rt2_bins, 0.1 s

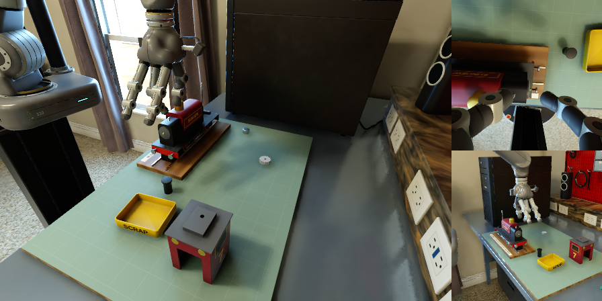R 507 142 217, 0 0 -100, 17 -99 0, 35, tips 0 -30 176, 30 122 159, 0 28 178, -30 124 157. Base. Camera 938 -273 456, -44 71 -55, 84 54 2

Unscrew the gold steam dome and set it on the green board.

0 123 136 134 128 127 96 197 128 128 128 128 128 128 128 128 128 128 128 128 128 128 128
